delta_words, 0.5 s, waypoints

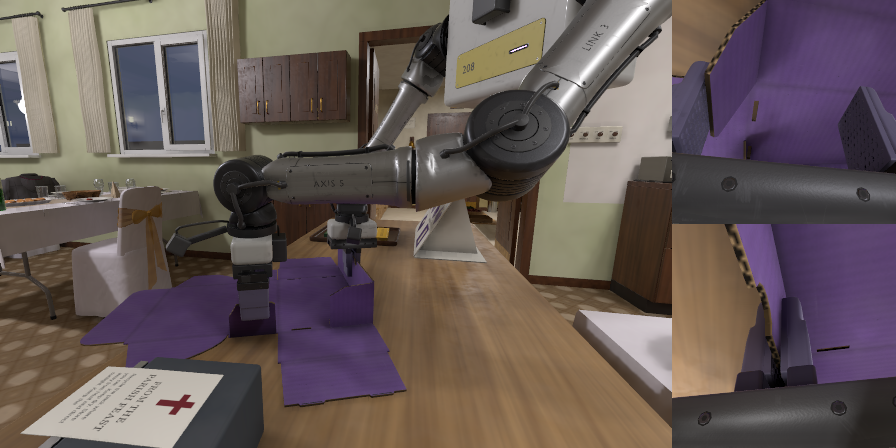R 32 217 645, 0 100 0, -98 0 -18, 3. L -124 197 466, -2 99 13, -19 -13 97, 87. Base. Camera 262, 0 18 98, 100 0 0

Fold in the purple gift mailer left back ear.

R down 1 ccw 1 close 3 L left 10 down 6 away 52 tipaway 0 close 1
